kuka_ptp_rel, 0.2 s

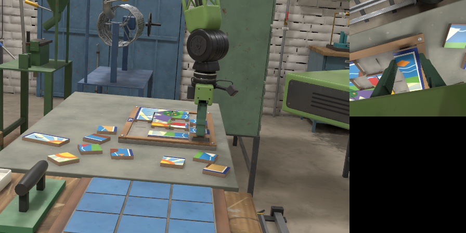R joints -13 55 143 0 -18 144, 542 109 27, 0 0 -100, -75 66 0, 54. Torso joints 816. Base. Camera -442 1034 391, 74 -63 -24, -63 -77 8

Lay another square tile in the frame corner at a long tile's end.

PTP_REL {A1 -0.01, A2 0.83, A3 -0.19, A4 0.00, A5 -0.66, A6 0.01}
GRIP(43.3)
